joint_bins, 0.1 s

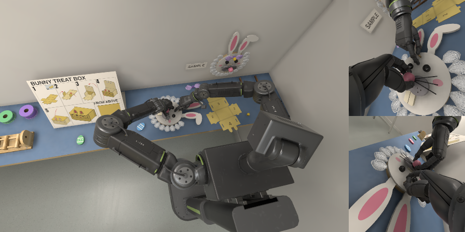R joints 81 16 -109 84 104 -32 -30, 480 79 23, 0 4 -100, 6 100 4, 0, tips 28 66 79, 25 92 102, 5 34 54, -9 31 49, -19 31 46. L joints 106 55 -135 115 68 -23 25, 470 186 56, -3 2 -100, -69 72 4, 19, tips 12 -24 104, 21 -55 105, 6 -57 106, -8 -34 51, -17 -33 46. Torso joints 764. Base. Camera 19 296 1019, 39 -14 -91, -20 -98 7

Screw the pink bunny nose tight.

128 128 128 128 128 128 128 0 128 128 128 127 128 128 128 128 128 128 128 128 128 128 128 115 132 147 120 159 113 78 12 128 128 128 128 128 128 128 128 128 128 128 128 128 128 128 127 128 128 128
